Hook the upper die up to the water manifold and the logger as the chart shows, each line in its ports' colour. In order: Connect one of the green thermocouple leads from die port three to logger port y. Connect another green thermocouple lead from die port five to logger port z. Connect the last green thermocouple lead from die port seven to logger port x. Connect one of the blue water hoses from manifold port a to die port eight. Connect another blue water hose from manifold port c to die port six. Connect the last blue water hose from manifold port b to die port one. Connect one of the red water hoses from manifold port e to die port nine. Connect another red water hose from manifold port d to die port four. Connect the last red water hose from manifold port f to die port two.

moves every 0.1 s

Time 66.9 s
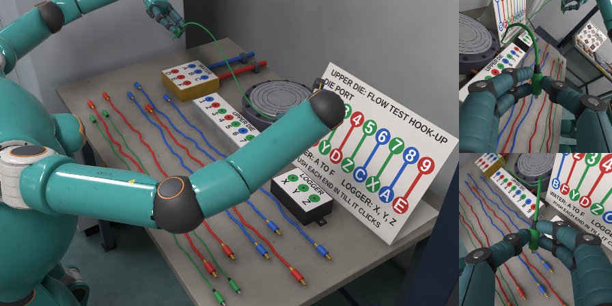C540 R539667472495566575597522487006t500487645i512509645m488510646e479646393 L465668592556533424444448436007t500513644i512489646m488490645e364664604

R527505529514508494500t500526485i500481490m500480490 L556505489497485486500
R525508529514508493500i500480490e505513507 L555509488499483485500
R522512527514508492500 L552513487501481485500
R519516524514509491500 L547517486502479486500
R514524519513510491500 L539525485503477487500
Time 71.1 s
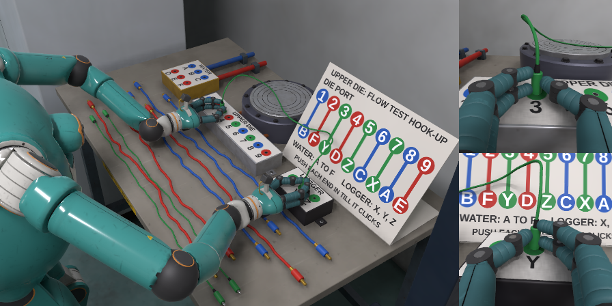C540 R548726484585502552552487416005t500488644i512510646m488510646e474692393 L493725575585503553553502415007t500514644i512489646m488490646e385698585

R500501500t500514494i500490495m500489495
R500500500t500501499i500501499m500501499
Rt500495501i500506500m500506500
R502499501t500495501i500506501m500506500
Rt500495501i500506501m500505500
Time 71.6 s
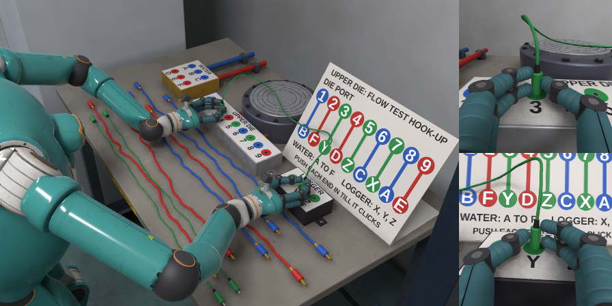C540 R548726484585504553553488416014t500484645i512515646m488515646e474692392 L493725575585503553553502415007t500514644i512489646m488490646e385698585

R502498501t500497501m500502501
Rt500499500i500501500
Rt500501500
R501500500t500501500i500499500m500499500
Rt500504500i500496500m500495500
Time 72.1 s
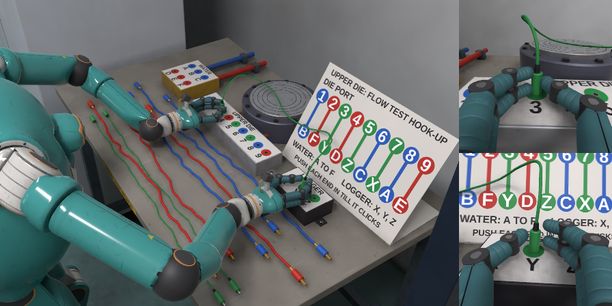C540 R548725484585504552553488416017t500483645i512517647m488516647e474691392 L493725575585503553553502415007t500514644i512489646m488490645e385698585

Rt500505500i500495500m500494500
Rt500505500i500495500m500494500
Rt500499500i500495500m500494500
Rt500499500i500495500m500499500
Ri500495500m500499499
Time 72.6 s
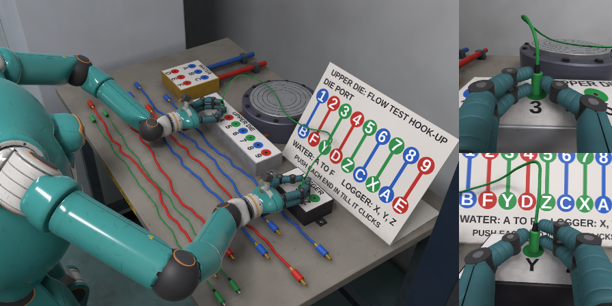C540 R548725484585504552553488416010t500484646i512511647m488511648e474691392 L493725575585503553553502415007t500514644i512489646m488490646e385698585

Ri500494500
Rt500512496i500493497m500489496 Lt500476488i500522489
Rt500523489i500485492m500481492
Rt500531483i500478487m500475488
R501502501
